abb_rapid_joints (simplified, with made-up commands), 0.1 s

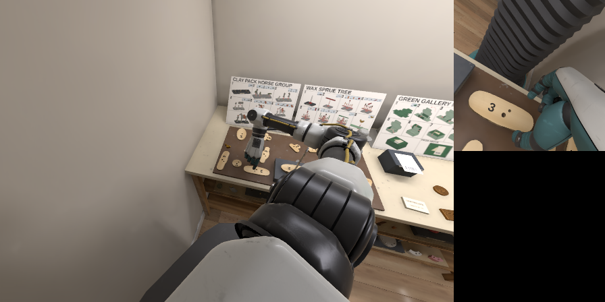R joints -10 69 94 102 -97 -113, 255 -471 82, -1 -1 -100, -45 89 -1, 35, tips 15 12 124, 15 81 126, 6 44 74, -10 40 66, -21 39 59. Torso joints 446. Base. Head -45 50. Camera 45 -61 694, 45 -45 -77, -71 -71 0
MoveAbsJ [-9.9,69.5,94.0,102.0,-96.8,-113.0], v10, fine, tool0;
g_MoveTo 35.4;
Set_thumb [15.1,12.1,124.3];
Set_index [15.4,81.4,125.7];
Set_middle [6.2,43.6,74.4];
Set_ring [-9.9,40.3,66.1];
Set_little [-21.4,39.4,59.4];
Set_torso [446.1];
Set_base [0.0,0.0,0.0];
Set_head [-45.1,49.9];

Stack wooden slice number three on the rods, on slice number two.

MoveAbsJ [-11.4,68.9,94.3,100.4,-97.8,-117.3], v150, fine, tool0;
g_MoveTo 35.6;
Set_thumb [15.1,11.3,124.4];
Set_index [15.4,81.6,125.7];
Set_middle [6.3,43.7,75.0];
Set_ring [-10.0,40.3,66.6];
Set_little [-21.6,39.0,60.1];
Set_head [-45.0,49.9];
